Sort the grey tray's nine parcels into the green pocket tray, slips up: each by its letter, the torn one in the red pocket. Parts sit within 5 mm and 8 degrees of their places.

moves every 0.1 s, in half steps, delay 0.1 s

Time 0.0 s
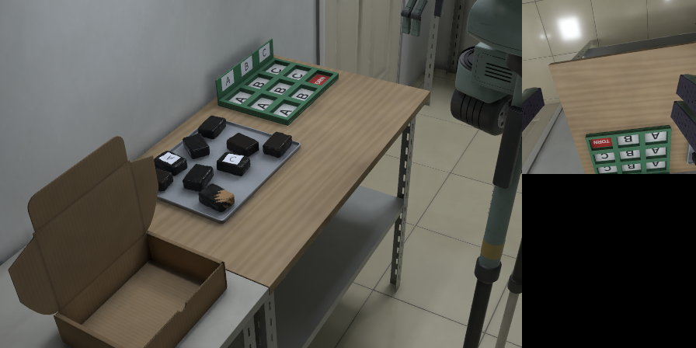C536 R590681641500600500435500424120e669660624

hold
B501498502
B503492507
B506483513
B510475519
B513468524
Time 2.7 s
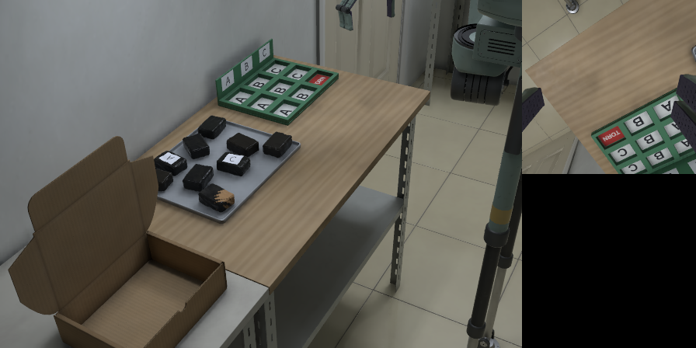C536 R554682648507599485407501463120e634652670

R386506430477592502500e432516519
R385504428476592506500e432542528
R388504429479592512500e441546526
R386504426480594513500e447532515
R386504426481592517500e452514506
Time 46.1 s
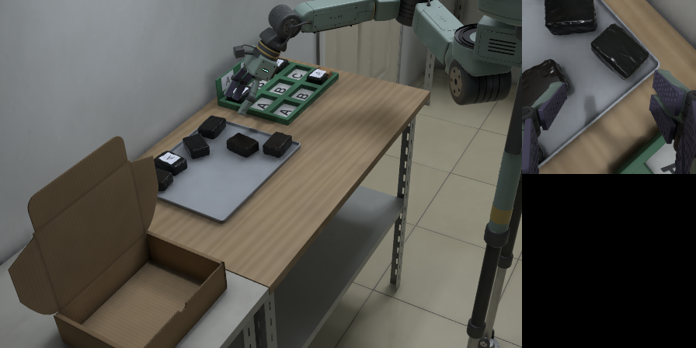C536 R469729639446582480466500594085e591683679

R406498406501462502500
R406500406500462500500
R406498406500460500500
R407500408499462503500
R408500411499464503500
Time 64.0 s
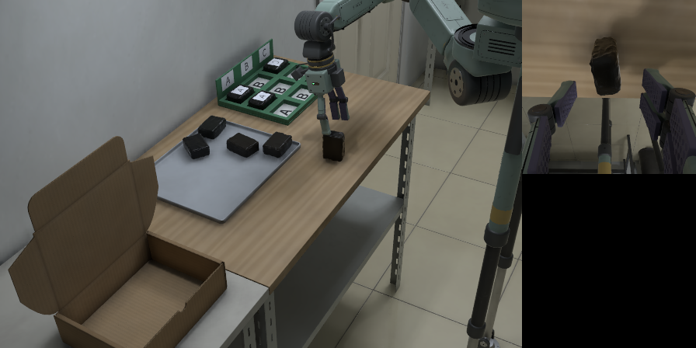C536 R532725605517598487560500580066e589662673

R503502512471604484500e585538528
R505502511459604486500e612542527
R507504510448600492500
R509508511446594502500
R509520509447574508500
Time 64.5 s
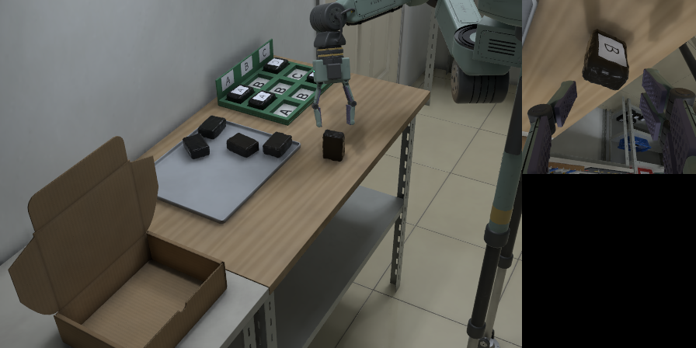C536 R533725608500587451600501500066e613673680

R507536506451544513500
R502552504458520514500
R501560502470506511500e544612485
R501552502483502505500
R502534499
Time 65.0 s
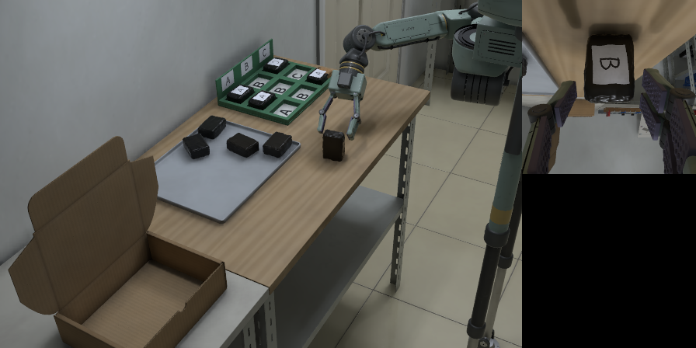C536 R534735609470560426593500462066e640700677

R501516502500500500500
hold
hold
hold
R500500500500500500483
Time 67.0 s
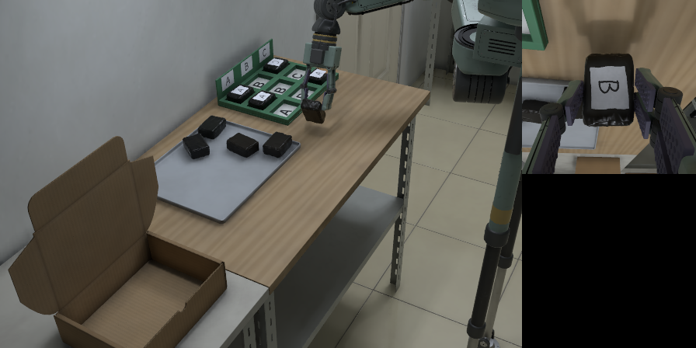C536 R521728640485593467590499457051e622669678

R442500626566508466500e376484487
R443502628566508466500e372486478
R445506627566508466500e371482465
R443508628565508465500
R448512619560508467500
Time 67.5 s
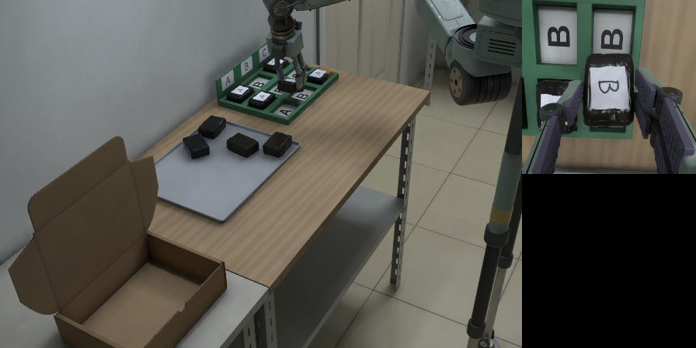C536 R507728670511598517587499451051e590661673

R462516591548506475500
R477518556532502484500
R491512528
R499508512505500498500
R501504502
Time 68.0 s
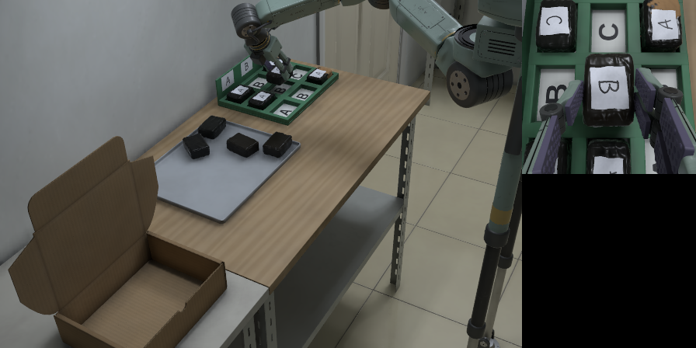C536 R498731690530582548584500446051e568662664

hold
hold
hold
R501502502
R501504502
hold
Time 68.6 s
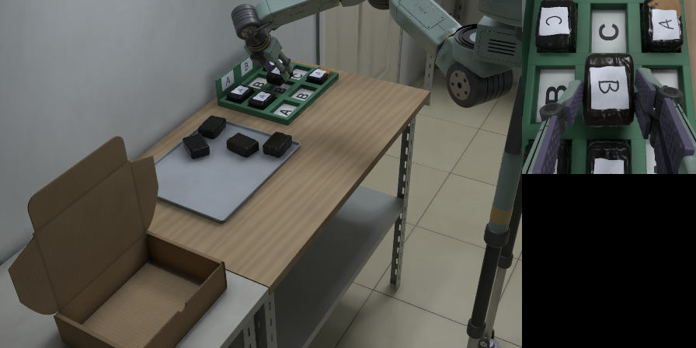C536 R498732690531582549584500446051e568663664

hold
hold
R499502498
R499506498
R500516500
R500526500
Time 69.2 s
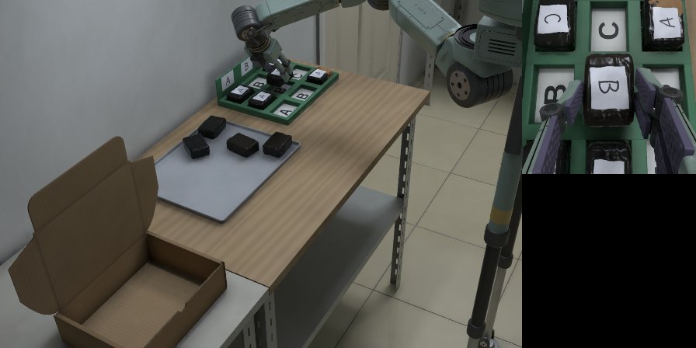C536 R498733690531582549584500446051e568663664

R500532500
R500532500
R500524500
R500512500
hold
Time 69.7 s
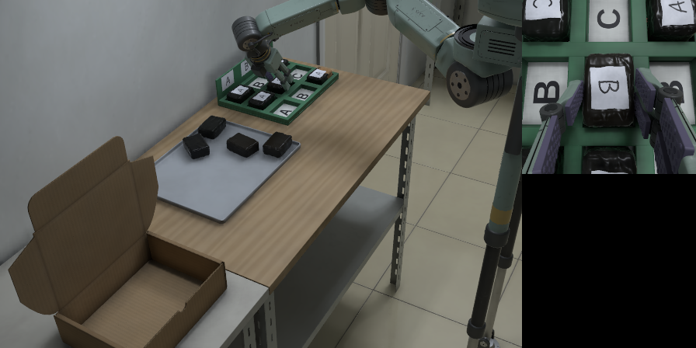C536 R498740690531582549584500446051e567667665

hold
R500500500
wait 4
R500498500
hold
hold
hold
R500500500500500500510
R500500500500500500509
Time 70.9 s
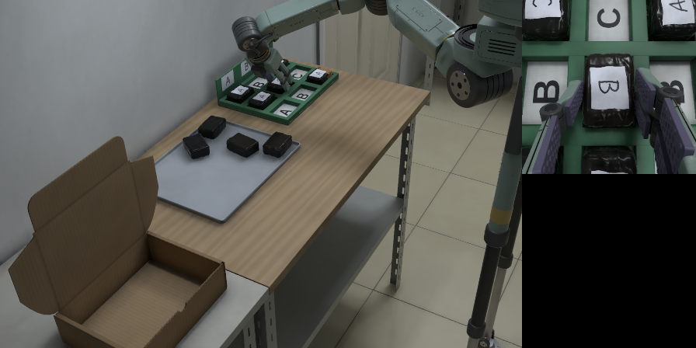C536 R498740690531582549584500446051e567667665

hold
hold
hold
hold
R500492500500498500500
R501476497
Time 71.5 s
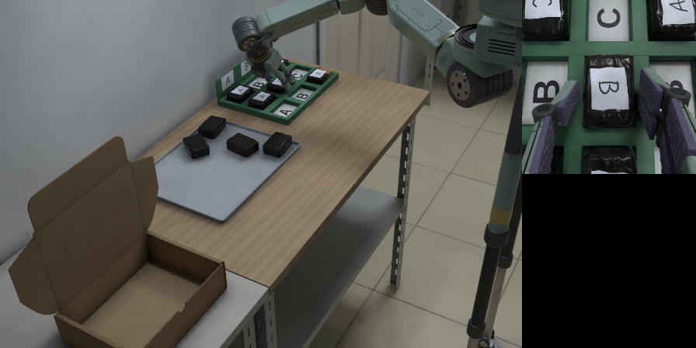C536 R498740690531582549584500446060e567667665

R502460484502482499500
R501450462502458499500
R502458440504434498500e557464516
R504478426504416498500e573500536
R504498420504406498500e581536549
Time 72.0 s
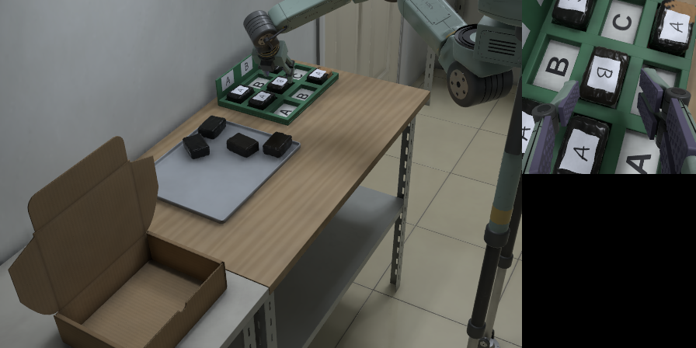C536 R499730682516581557596500472060e574659666

R502502420504402500500e585532543
R503502418505400502500e589514533
R504500420505402502500
R503502422503402503500
R501504423503400503500
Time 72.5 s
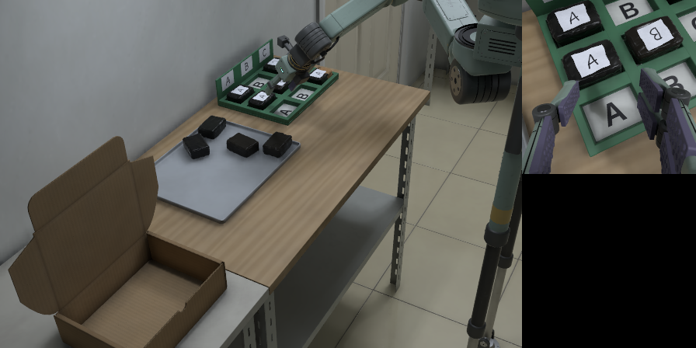C536 R500730659461577550578500563060e596663676

R500502426502402504500
R499502424500400504500e593522507
R499500428498404505500e575516502
R498500435498412505500e550512500
R496500441498418505500
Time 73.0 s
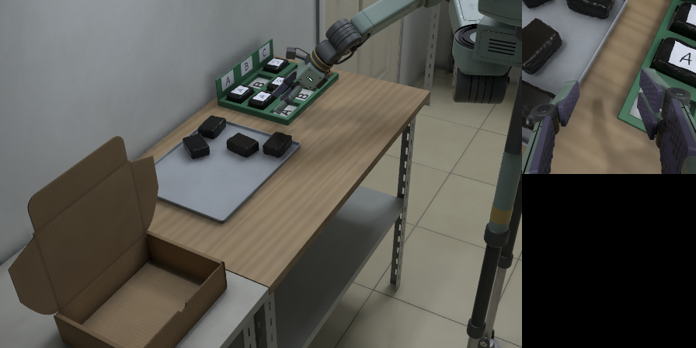C536 R500730640434575502502499600060e619668678

R494502446496424506500
R492500447495426504500e487580519
R490500443495422504500
R490502437495416504500
R491502436495418504500
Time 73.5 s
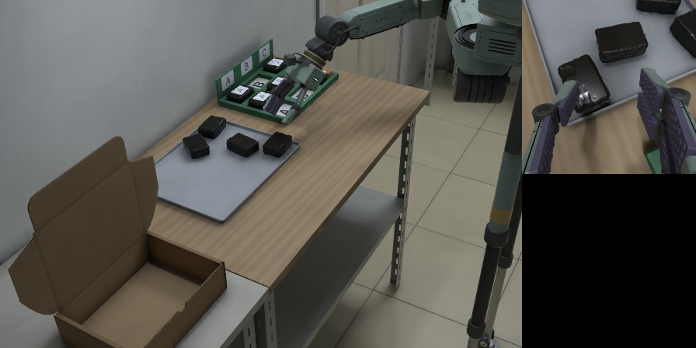C536 R499730625445572457438500579060e619682681

R493500450497438503500
R497500473499464503500
hold
R499500498500496500500
hold
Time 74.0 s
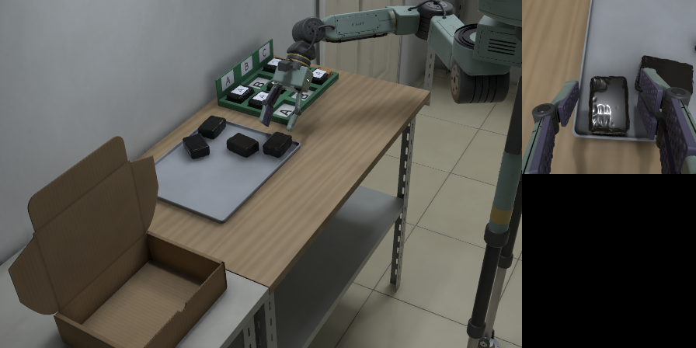C536 R498730616465570438413500549060e605696682

hold
R500506500500502500505
R500514500
R500528500
R501540502
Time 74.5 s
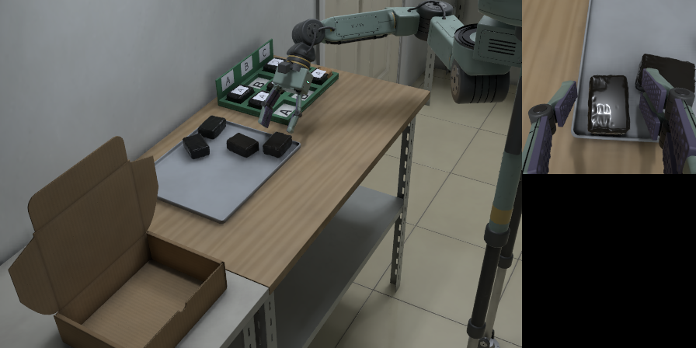C536 R497732616465570438413500549066e605696682

R500548500
R500548500
R500534500
R500518500
hold
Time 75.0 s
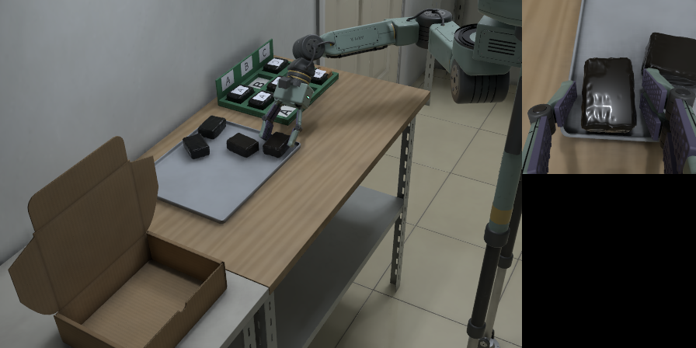C536 R497743616464570438413500549066e606702681

hold
hold
R500500500500500500483
hold
hold
hold
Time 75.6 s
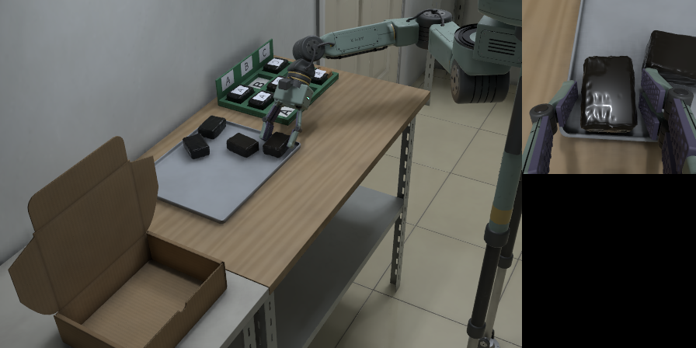C536 R497743616464570438413500549060e606702681

hold
hold
R502490499502500499500
R502474499504498498496
R511454495512498493500
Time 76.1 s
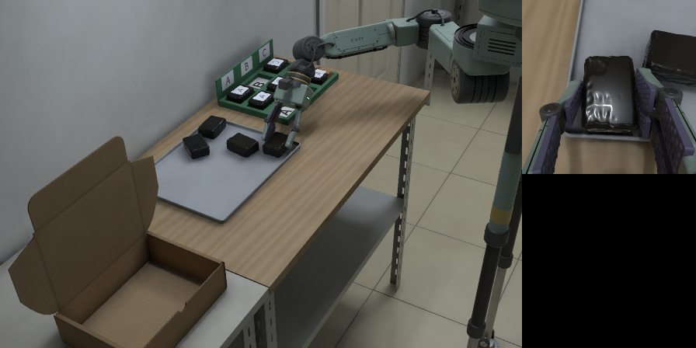C536 R497743616465570438413500550052e605702681

R524434489528498483500
R538436481546496475500
R548462474559494470500
R551488473565492465500
R554498474567494464500e405394444
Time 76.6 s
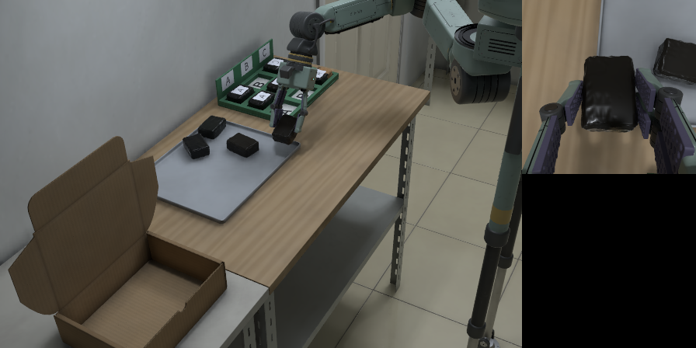C536 R505730613479590461412500547051e597674679

R554500474566494466500e392450445
R553500472566494466500e381484443
R553500472569494467500e368496429
R553504472569494467500e373484412
R554512474568494470500e381476393
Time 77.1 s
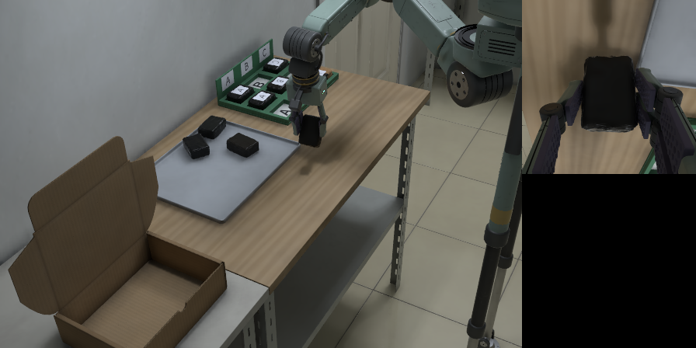C536 R519729606509597521409500542051e569659663

R552522475564494472500
R539532480549494478500e413498403
R523542488530496484500e441506430
R509540496513500494500
R504528498
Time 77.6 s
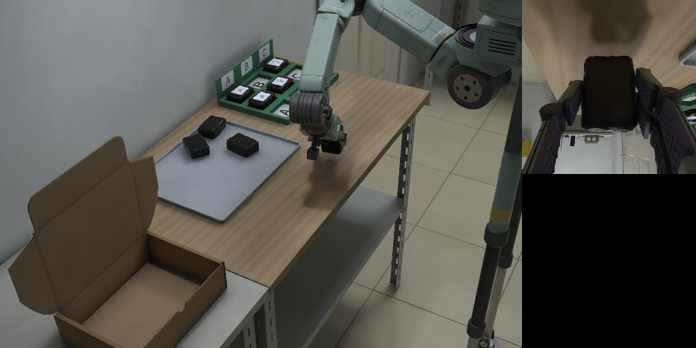C536 R530736600526572564407500537051e545656638

R502516499
hold
hold
hold
R500500500500500500514
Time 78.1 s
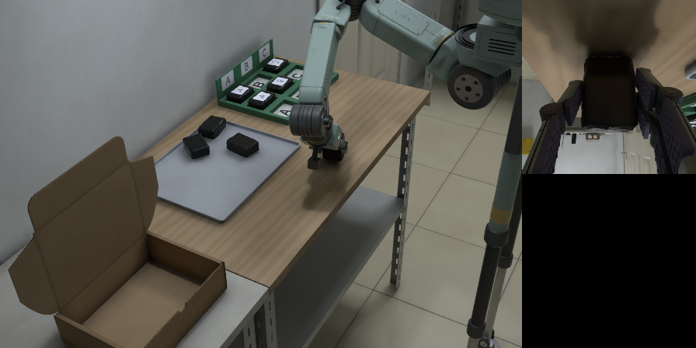C536 R530740600526571565407500538051e543658637

hold
hold
hold
hold
hold
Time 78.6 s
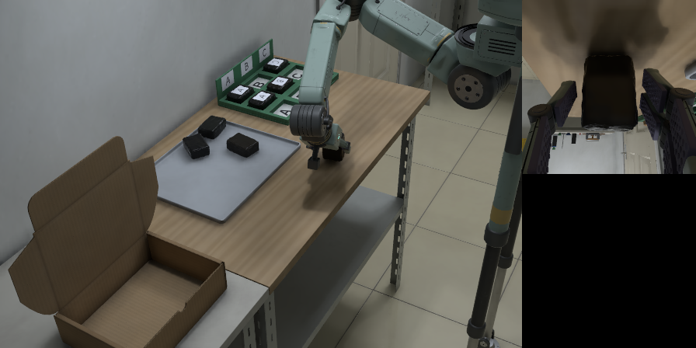C536 R530740600526571565407500538066e543658637

R500490500497500499500
R500476500492500501500
R501454502482500508500
R502432504469500514500
R502432505460508518500e586496591
R501454508454524520500e588530601
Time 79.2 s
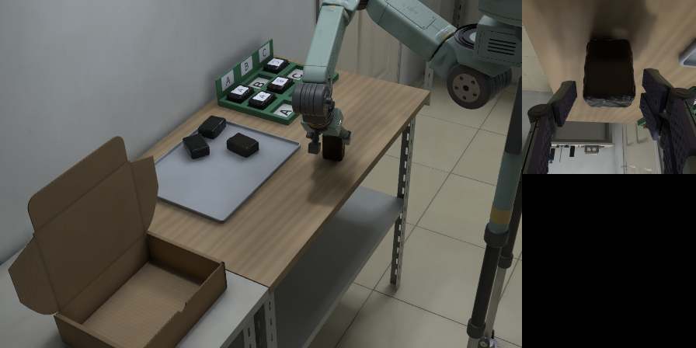C536 R530733600523578558407500537066e552652644

R500482511458548523500e585534589
R503494512466576526500e589520572
R502498510475594522500e574522555
R501500508486600513500e548532540
R499500507496606506500e537514525
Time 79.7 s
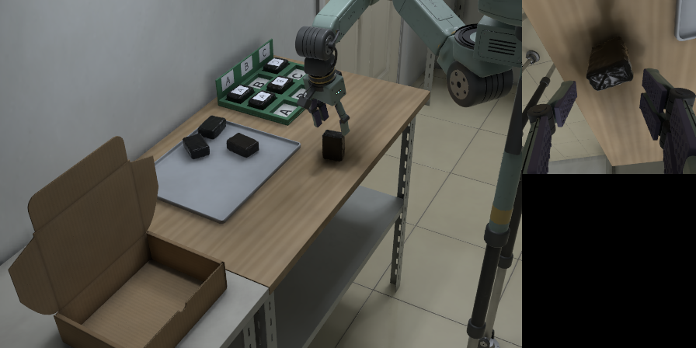C536 R531725603518597516437499578066e574658665

R501500506501604502500e529516520
R503500507500604500500e535514520
R503502507500602500500e540514522
R503502507499604498500e545514522
R503500507499606498500e552504519
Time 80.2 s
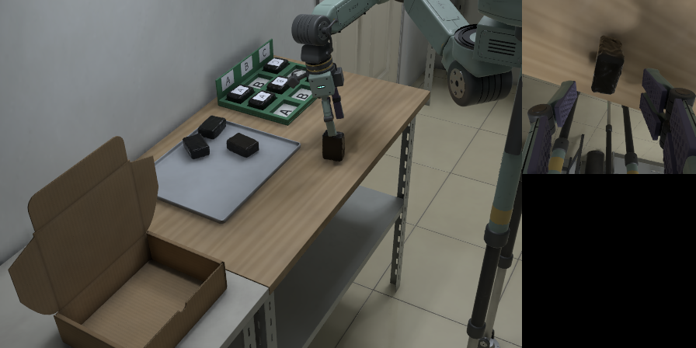C536 R531725605520598495525500597066e583662671

R503500507495602493500e559492515
R504500509486604489500e570494515
R503500512472602486500e586514521
R503502512457604486500e612540527
R507504510448598492500e635558523
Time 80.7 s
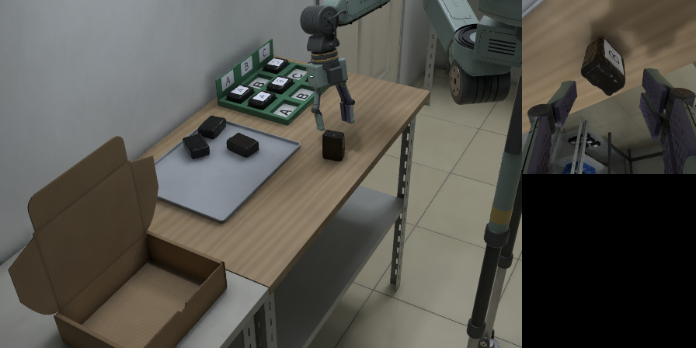C536 R532725607511594469593501536066e600663676

R509508509445594500500e654572513
R509518509449574507500
R508536508451544513500
R502552505458520514500
R501560502470506511500
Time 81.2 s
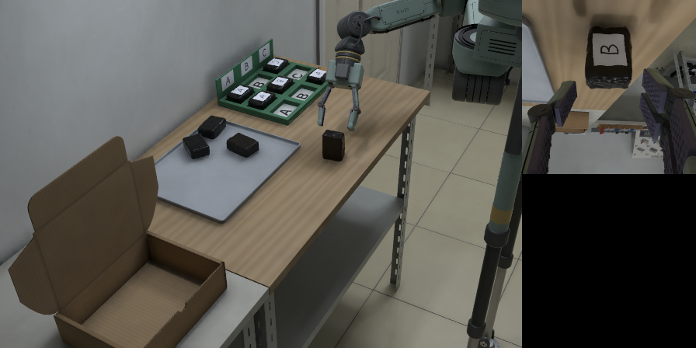C536 R534729609475570433594500465066e635684679

R500552500484500507500
R502534499
R501514502
hold
R500502500
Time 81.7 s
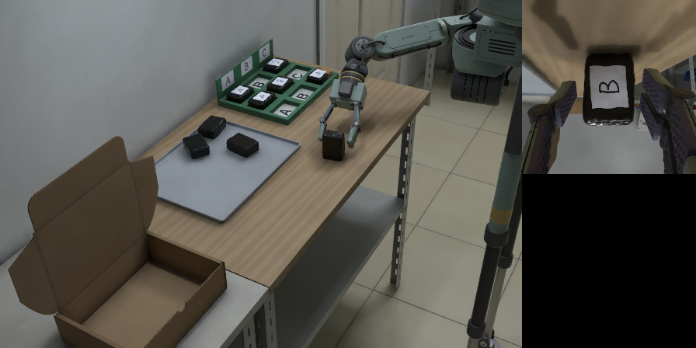C536 R534740609469557424593500463066e641700677

hold
hold
R500498500500500500483
hold
R500500500
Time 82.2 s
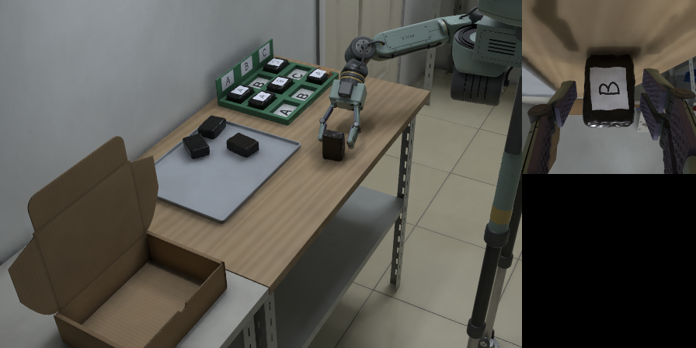C536 R534740609469557424593500463066e641700677

hold
hold
hold
R498492501500500500497
R499476503502500499497
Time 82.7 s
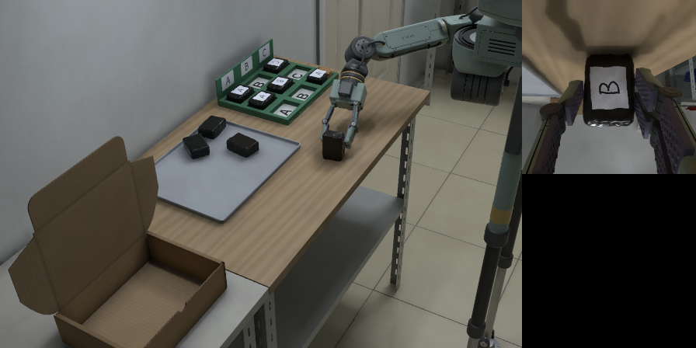C536 R534740609469557424593500463051e641700677

R495460519513502494497e493454505
R489448549529504487497
R478452580546506480500
R473472597557506475500
R470488610564508472500e425358483
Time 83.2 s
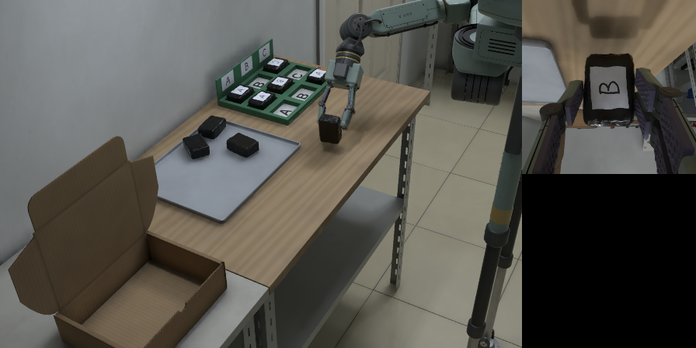C536 R532731616472569434592500461051e636682678

R470496610565508469500e415402485
R469498612565508469500e407448493
R467498613566508466500e396478498
R467500613566508466500e390496498
R467502613565508465500e386504494
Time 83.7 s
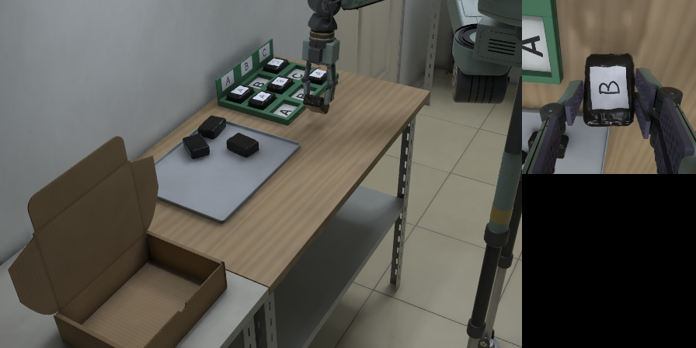C536 R524728648495599490589499454051e614660676

R468508615565510465500e383496482
R469514612564510463500e381486469
R475516592554506469500
R482516563539504479500
R491514535521502488500
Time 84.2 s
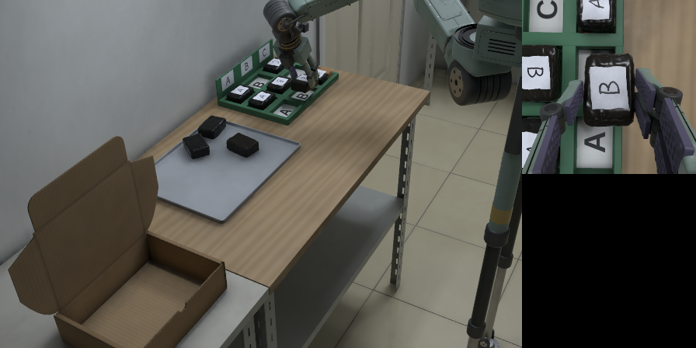C536 R516729673524590537585499447051e586658671

R498510514509500496500
hold
hold
hold
hold
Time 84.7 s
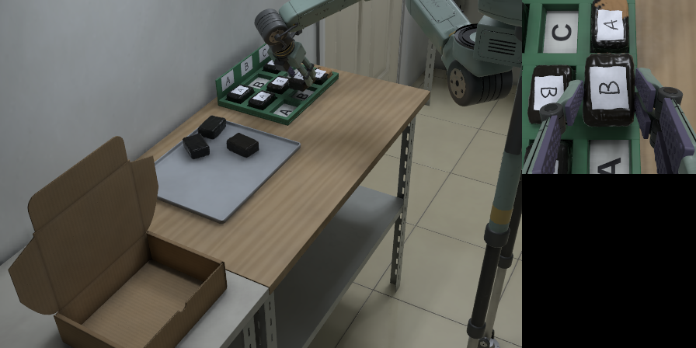C536 R514731680530582549584500446051e581659669

hold
R502502499
hold
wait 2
R500504500
R500508500
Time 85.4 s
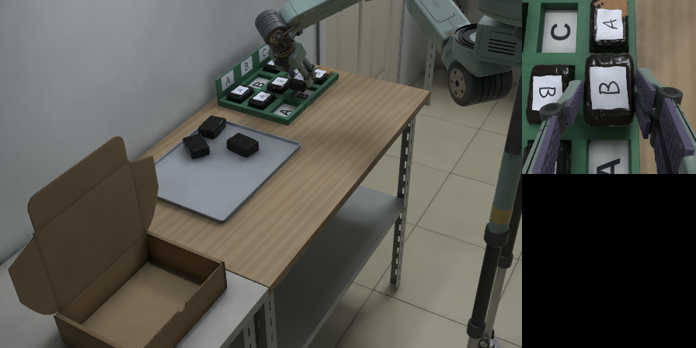C536 R515732679530582549585500447051e581659669

R500518500
R500526500
R500532500
R499530498
R499522498
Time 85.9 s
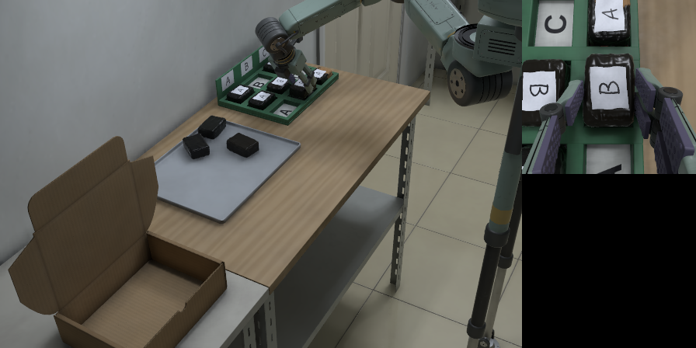C536 R515738680531582549584500446051e580661670

R500514500
hold
hold
R500500500500500500514
hold
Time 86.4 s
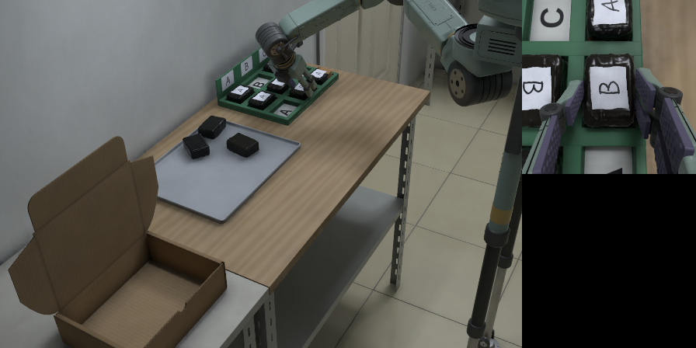C536 R515740679531582549584500447052e580663670

hold
hold
R500498500
R499484498500498500500
R497466493500492500500
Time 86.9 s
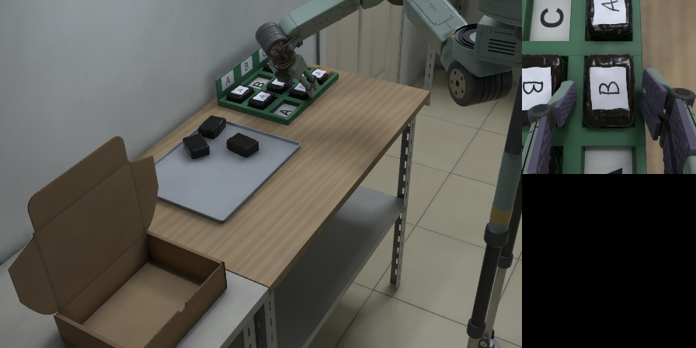C536 R515740679531582549585500447065e580663670

R486454473502468499500
R475456452505440498500e514470492
R464472433507418497500e520494506
R461492426505406498500e526522519
R457500423506400499500e535530524
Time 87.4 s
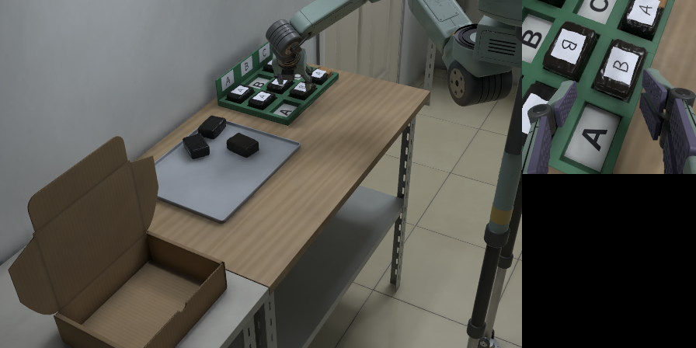C536 R509731668505580560600500491065e583658670

R458502425507400501500e544544531
R457502423506398504500e553544531
R455502424504398505500
R455500428505400507500
R455502428503398507500
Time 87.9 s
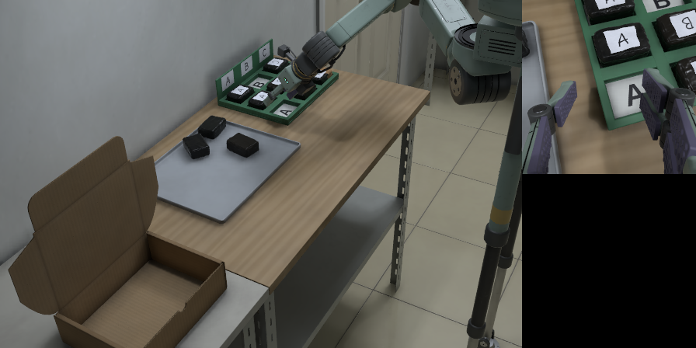C536 R497731648452576545568499574065e594667676

R454502431501398506500
R455502432499400507500e545518508
R457502442499412507500e523504503
R463502451498424505500e503502501
R463500455496432506500
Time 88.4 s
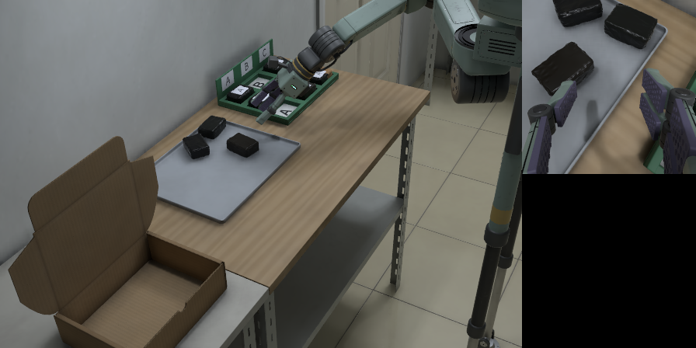C536 R487731632431572497495499600066e606671679

R462498458496434506500
R463500460495436504500e458582510
R464500459495436504500
R473502464497446503500
R482502473499462503500
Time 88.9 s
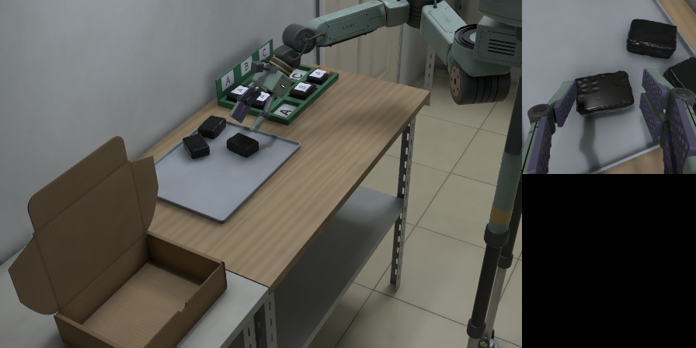C536 R477731620444568453436501577066e597685680

R491500484499480503500
hold
hold
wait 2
R498500501
hold
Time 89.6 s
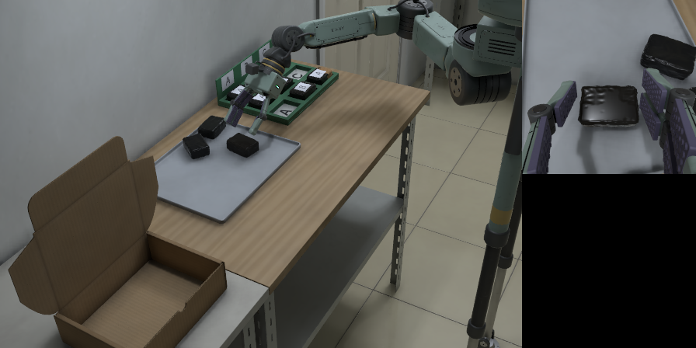C536 R475731617450567446427500568066e591693680

hold
hold
R500504500500500500524
R500512500
R500528500
R500540500
